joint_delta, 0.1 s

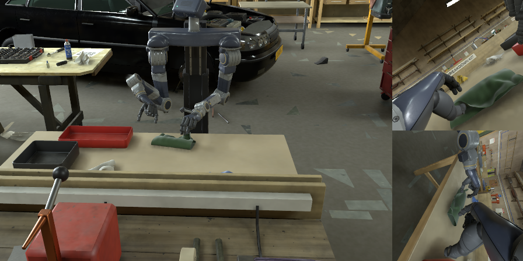R joints -12 0 46 129 48 -104 -99, 378 -239 907, 55 -14 -82, 24 97 0, 58, tips 15 -3 124, 15 96 125, 6 43 74, -10 40 66, -22 39 60. L joints 34 -20 -59 103 -41 -11 24, 471 -27 872, 68 -21 -70, -67 21 -71, 30, tips 15 -25 124, 24 -69 125, 6 -69 125, -10 -40 66, -21 -39 59. Torso joints 562. Base. Camera 2278 143 1744, -90 -6 -43, -6 100 -1

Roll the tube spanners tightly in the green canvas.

R500500500500500500500499t500500500i500500500m500500500r500500500l500500500 L529485470496479503502501t500501500m500500501r500500500l500500500 B500500500
